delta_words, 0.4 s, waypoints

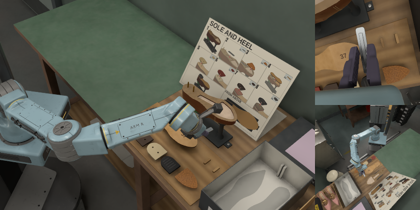R 158 936 757, 50 81 30, 53 -1 -85, 14. Base. Camera 1073, 0 73 68, 100 0 0

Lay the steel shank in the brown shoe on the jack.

R right 6 up 33 away 42 cw 25 tipright 3 close 2 B500500500
